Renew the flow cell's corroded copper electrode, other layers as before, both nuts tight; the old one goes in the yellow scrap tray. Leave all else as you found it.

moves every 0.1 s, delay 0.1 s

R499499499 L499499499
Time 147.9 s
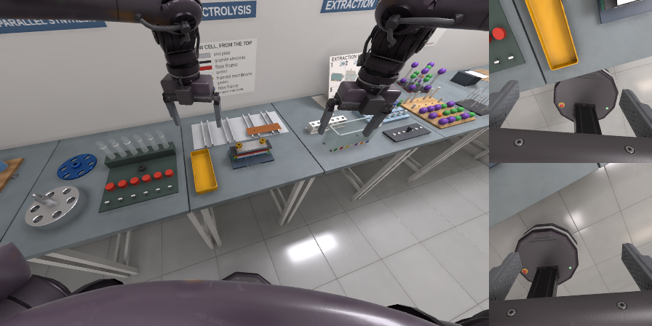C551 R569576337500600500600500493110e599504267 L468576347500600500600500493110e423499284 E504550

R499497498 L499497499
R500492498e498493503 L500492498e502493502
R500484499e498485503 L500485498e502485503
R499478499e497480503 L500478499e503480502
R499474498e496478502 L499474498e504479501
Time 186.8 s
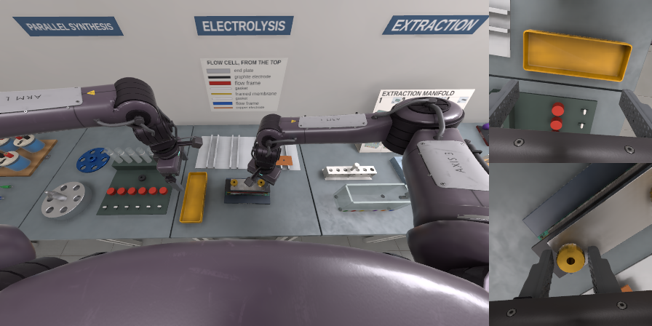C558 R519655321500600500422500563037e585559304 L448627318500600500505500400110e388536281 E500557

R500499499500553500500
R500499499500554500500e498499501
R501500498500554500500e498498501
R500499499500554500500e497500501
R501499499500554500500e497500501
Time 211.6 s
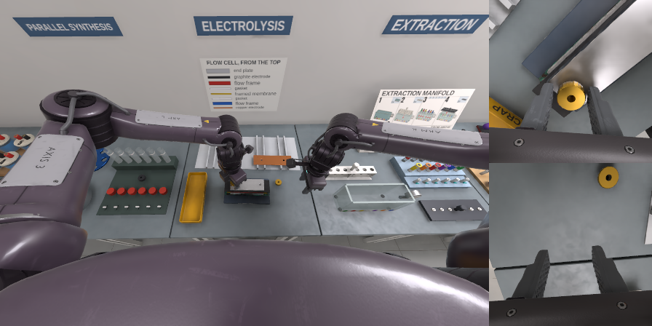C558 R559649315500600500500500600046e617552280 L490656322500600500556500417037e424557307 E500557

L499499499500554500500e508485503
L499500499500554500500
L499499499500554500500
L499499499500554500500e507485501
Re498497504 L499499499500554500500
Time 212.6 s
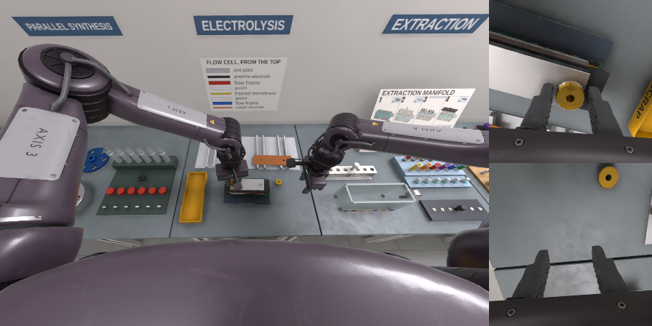C558 R559649315500600500500500600046e617551280 L490656322500600500400500492037e433541308 E500557

L499499499500553500500e505495500
L499500498500554500500e501500500
L498500499500554500500e501500500
L498499499500554500500e501499500
L499499499500554499500e500501500
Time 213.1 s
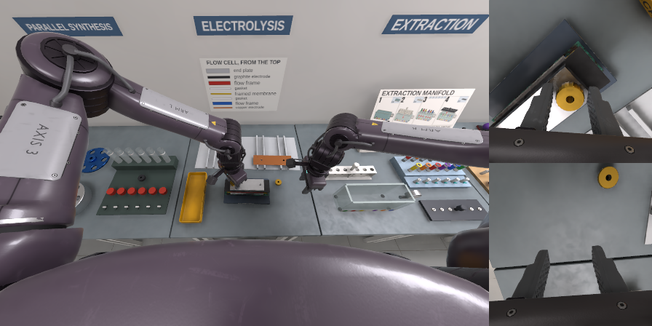C558 R559649315500600500500500600046e617551280 L490656322499600500442500582037e435537308 E500557

L500499499500554499500e500501500
L499499499500554500500e500501500
L499499499500554500500e501504501
L500500499500554500500e503501501
L499500499500554500500
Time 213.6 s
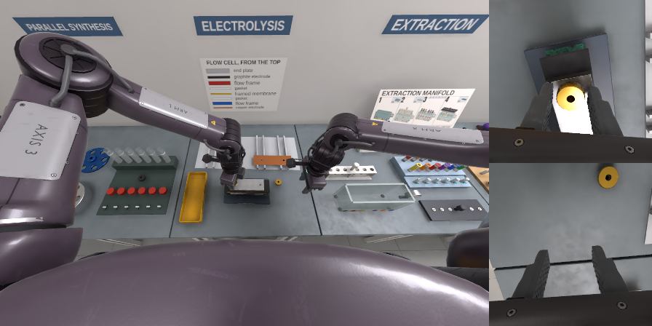C558 R559649316500600500500500600046e617552280 L490656322500600500541500591037e435538308 E500557

L499500499500550500500
L499499499500531500500
hold
hold
hold
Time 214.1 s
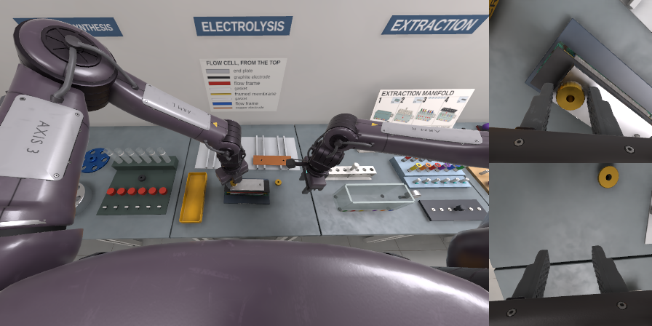C558 R559649316500600500500500600046e617551280 L490656322500600500585500553037e438534308 E500557

L499499500500500500463
hold
hold
hold
hold
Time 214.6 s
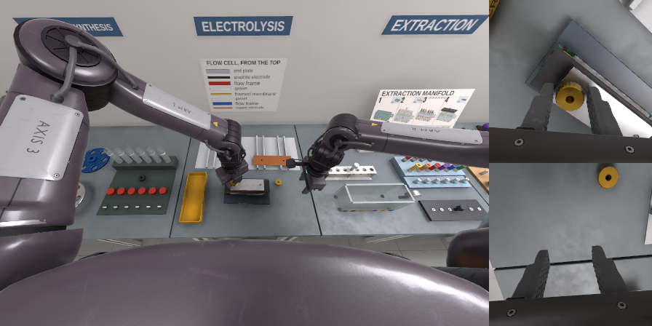C558 R559649316500600500500500600046e617551280 L490656322500600500585501553030e438534308 E500557

hold
L499500499501488499500
L499500499501466500500
L499500499500451500500
L499500499500446499500
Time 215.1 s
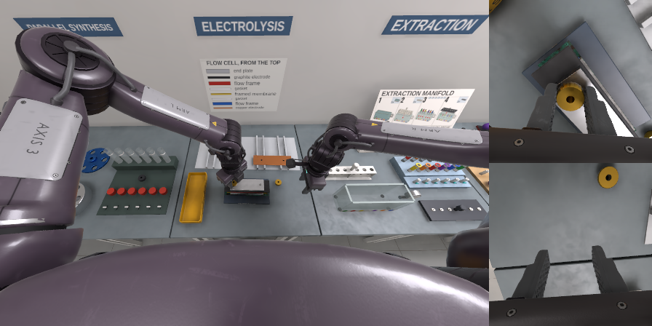C558 R559649316500600500500500600046e617551280 L490656322499600500562500579029e437536308 E500557

L499499499500445499500
L499499499500446500500
L499499499500446500500e492514500
L499499500500446500500
L499499500500446500500
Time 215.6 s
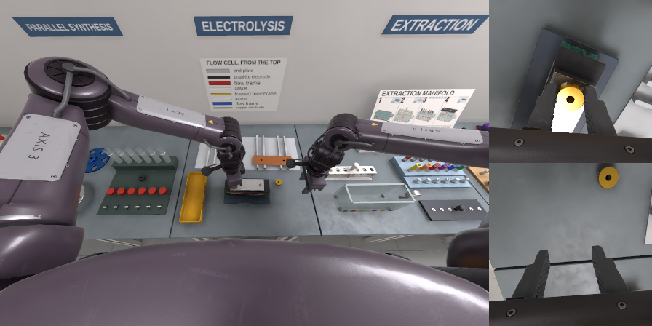C558 R559649315500600500500500600046e617551280 L490656322500600500463500593029e430544308 E500557

L499499500501446500500
L499499500501446500500
L499499500500446500500
L499499500500446500500e497511499
L498499500501446500500
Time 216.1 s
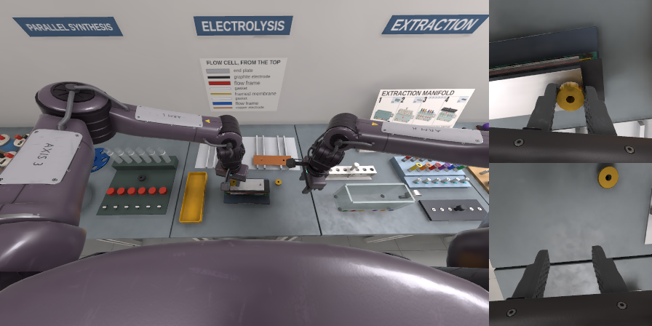C558 R559649316500600500500500600046e617551280 L490656322500600499401500516029e425554308 E500557

L498499500501446500500
L498499500500446500500
L498499500500446500500e498512498
L498499500500446500500e501502500
L498499500500446501500e503499501
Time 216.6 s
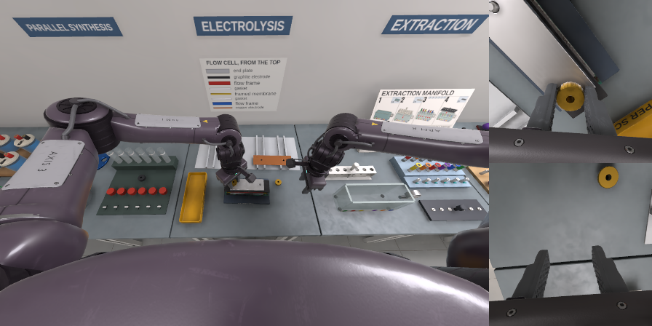C558 R559649316500600500500500600046e617551280 L490656322500600500436500423029e423560306 E500557

L498499500500446501500e502497501
L498499500500446500500e500500500
L498499500500446500500e502497501
L497499500500446500500
L497499499500446500500e501502500
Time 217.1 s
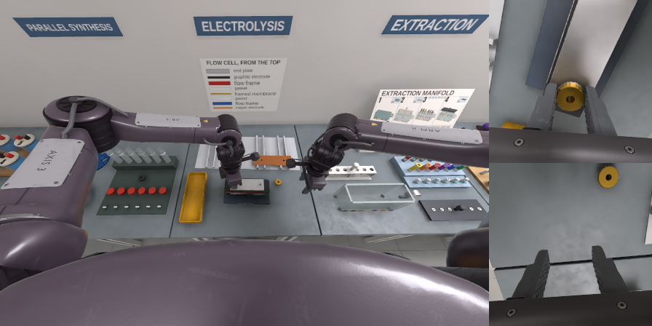C558 R559649316500600500500500600046e616551280 L490656322500600500534500406029e423559307 E500557

L498499499500446500500e503498501
L498499499500446500500
L498499499500459500500
L498499499500481500500
L498499499500495500500
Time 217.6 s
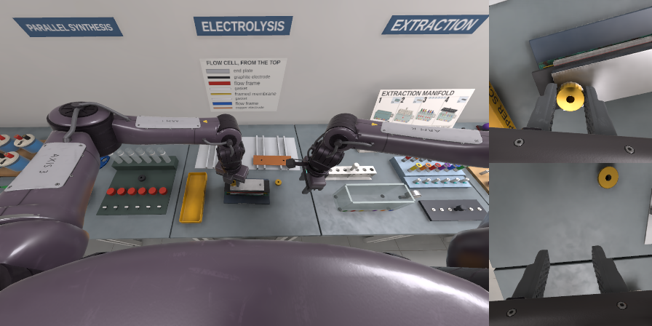C558 R559649316500600500500500600046e617551280 L490656322500600500594500467029e422562306 E500557

hold
hold
L498499499500501500510
L498499499500501500508
hold
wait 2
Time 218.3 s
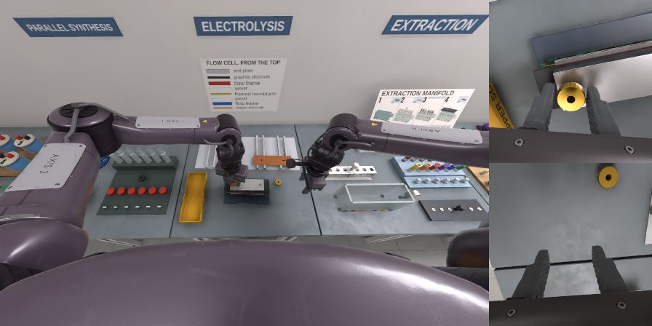C558 R559649316500600500500500600046e617551280 L490656322500600500595500469039e422563306 E500557

hold
L500500498500513500500e503494502
L500500498500535500500
L499499499500549500500
L499499499500553500500e506487503
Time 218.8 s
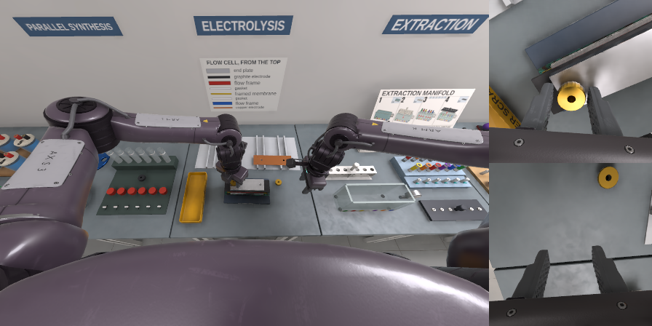C558 R559649316500600500500500600046e617551280 L490656322500600500572500430037e423559307 E500557

L499499499500554500500
L499499499500554500500
L499500499500554500500e508486503
L499500499500554500500
L499499499500554500500
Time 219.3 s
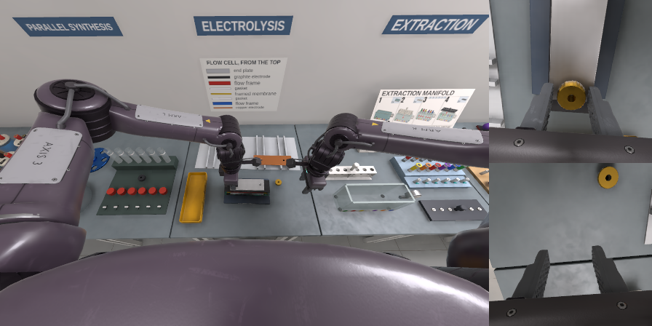C558 R559649316500600500500500600046e617551280 L490656322500600500476500403037e427551308 E500557

L499499499500554500500e508484502
Re498504501 L499499498500554500500
L499499499500554500500
L499500498500554500500e509484500
L500498500500554499500
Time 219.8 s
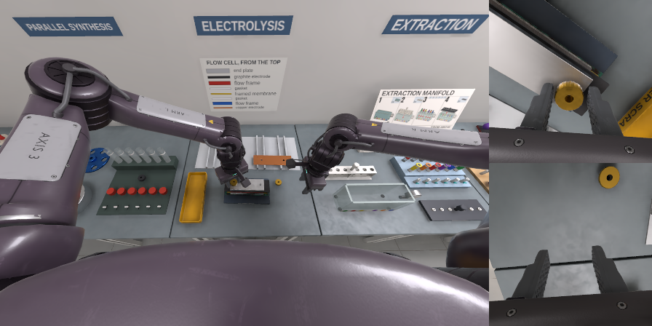C558 R559649315500600500500500600046e617552280 L490656322500600500408500462037e430545308 E500557

L499499499500554500500
L499499499500553500500
L499500499500553500500e506493500
L499499499500554499500e500500500
L498499499500554499500e500501500
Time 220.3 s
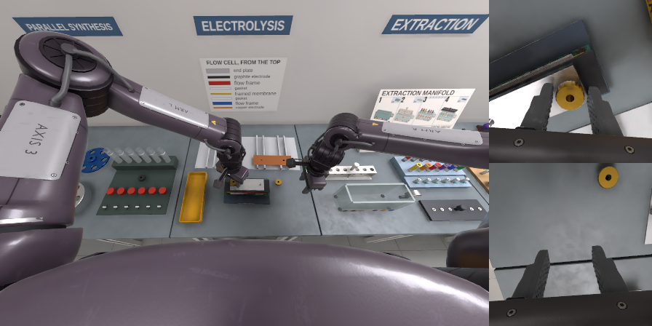C558 R559649316500600500500500600046e617552280 L490656322500600500420500560037e435537308 E500557

L499500499500554500500e501503501
L500500499500554500500e502502501
L499499499500554500500e503499500
L499499498500554500500e501500500
L499499498500554500500e499501500
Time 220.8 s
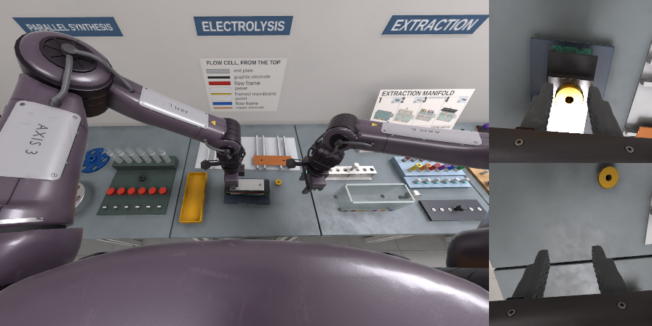C558 R559649315500600500500500600046e617552280 L490656322500600500511500599037e435537308 E500557

L499499499500542500500e498506501
L499500500500519500500
L498500499500504500500
hold
hold
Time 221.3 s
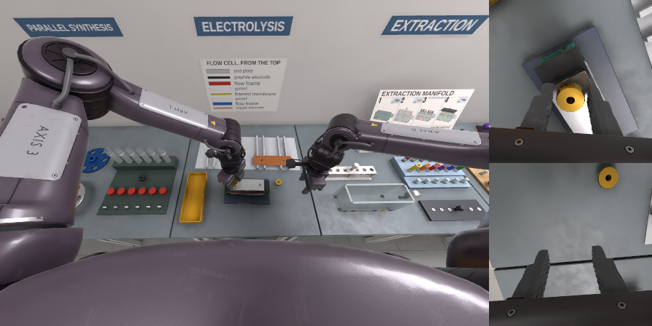C558 R559650315500600500500500600046e617552280 L490656322500600500556500583037e434538308 E500557

L500499499500500500463
hold
hold
hold
hold
hold
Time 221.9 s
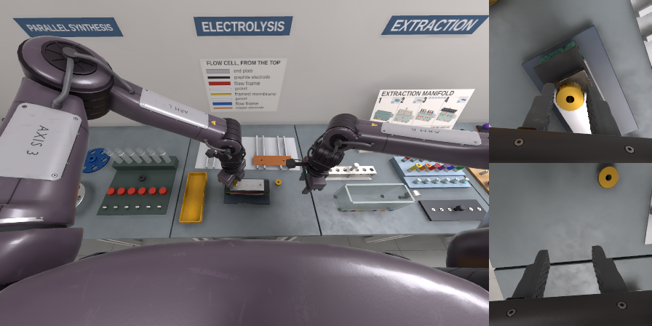C558 R559649315500600500500500600046e617552280 L490656322499600500556501583029e434538308 E500557

hold
hold
L499500499500488499500
L499500499500466499500
L499500499501451500500
L499500499501446500500
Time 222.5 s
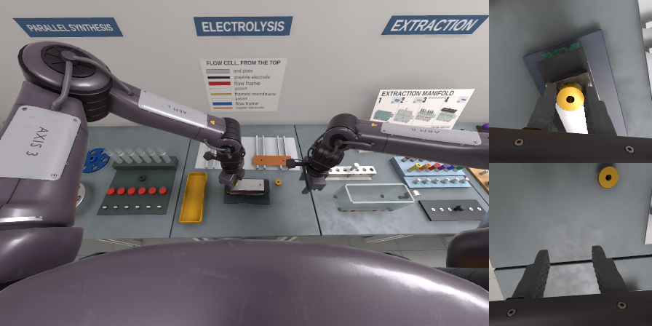C558 R559649316500600500500500600046e617552280 L490656322500600500534501594029e432541308 E500557

L500500499500445500500
L500500499500446500500
L499500500501446500500e494514499
L499500500501446500500
L499500500501446500500
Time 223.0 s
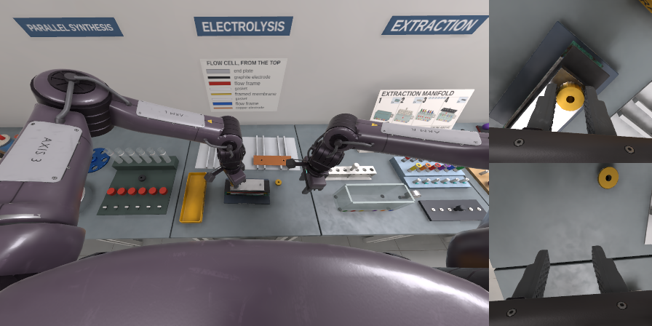C558 R559649316500600500500500600046e617552280 L490656322500600499437500578029e428549308 E500557

L499500500501446500500
L499500500501445500500
L499500500501446500500e496513498
L499499500500446500500
L499499500500446500500e499509499
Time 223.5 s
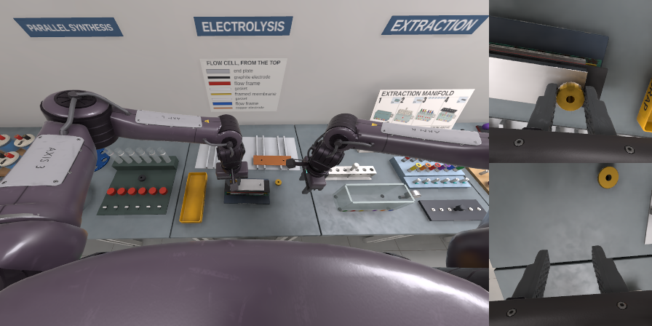C558 R559649316500600500500500600046e617552280 L490656322500600500401500485029e424558307 E500557

L498499500500446500500e500501500
L498499500500446500500
L498499500500445501500e503499501
L498499500500445501500e502498501
L498499500500446501500e503499501
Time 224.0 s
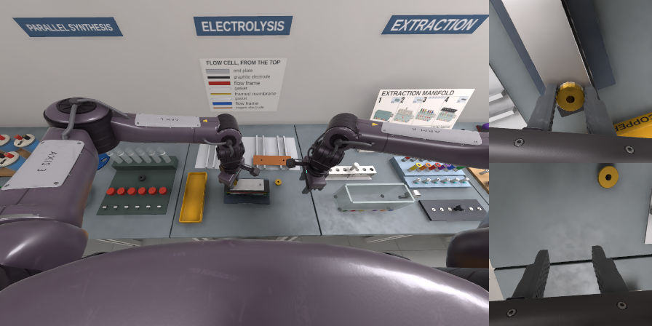C558 R559649316500600500500500600046e617552280 L490655322500600500463500407029e423560307 E500557

L498499499500446500500e503498501
L498499499500446500500e503499501
L498499499500446500500e503499501
L498499499500446500500
L498499499500446500500e501502500
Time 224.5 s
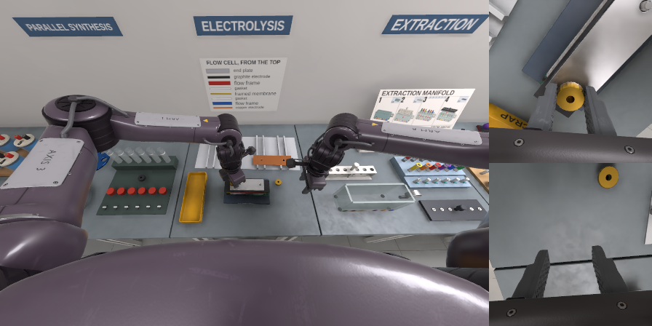C558 R559649315500600500500500600046e617552280 L490655322500600500561500421029e423559307 E500557

L498499499500459500500e502497501
L498499499500481500500
hold
hold
L498499499500500500510
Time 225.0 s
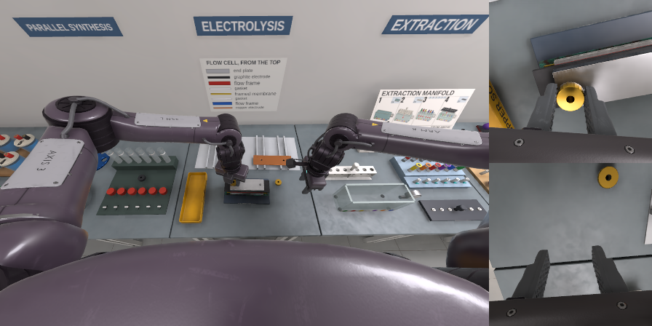C558 R559649315500600500500500600046e617552280 L490655322500600500595500468029e423560307 E500557

L498499499500500500508
hold
hold
L500500498500504500500
L500500498500523500500
L500499499500543500500e506488503
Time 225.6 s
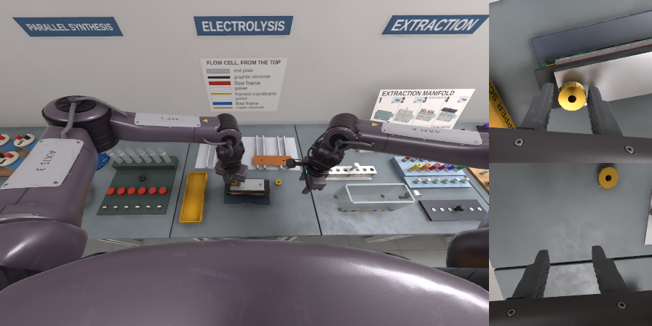C558 R559649316500600500500500600046e617552280 L490655322500600500594500466037e423559307 E500557

L500499499500552500500
L499499499500554500500
L499499498500554500500e507487502
L499500499500554500500
L499500499500554500500
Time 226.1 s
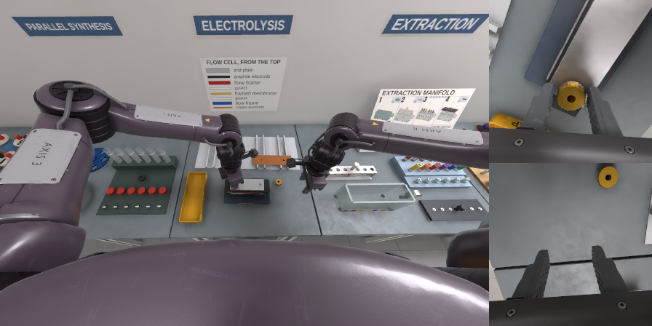C558 R559649315500600500500500600046e617552280 L490655322500600500528500404037e426552308 E500557

L499499499500554500500e508483502
L499499498500554499500
L499499499500554499500
L499500499500554500500
L499499499501554500500e514484500
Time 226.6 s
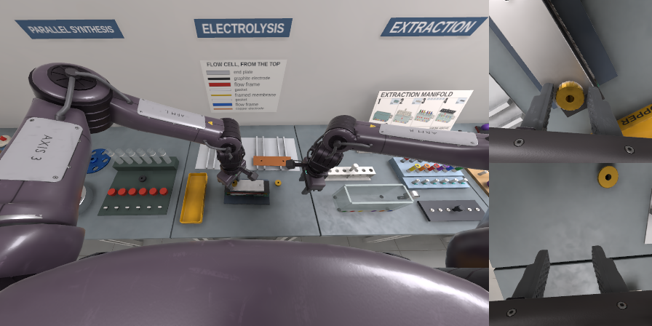C558 R559651316500600500500500600046e617553280 L490657322500600499431500427037e430546308 E500557

L499499499500554500500
L499499499500554500500
L499499499500554499500e504493499
L499499499500554499500e501501500
L499499499500554500500e502499500
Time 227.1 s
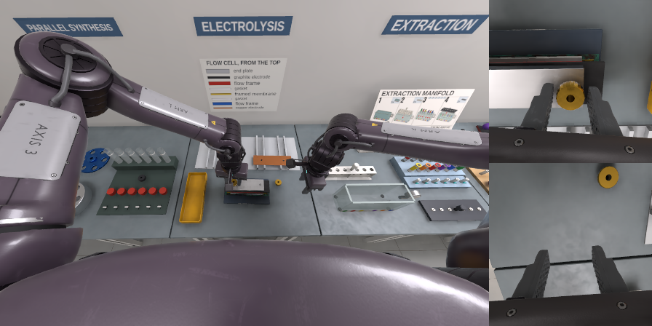C558 R559649315499600500500500600046e617552280 L490655322500600500403500523037e435537308 E500557

L499499499500554500500e502502501
L499500499500554500500e501500500
L499499500500554500500e501500500
L499499499500554500500e499505501
L500499499500554499500e500500500
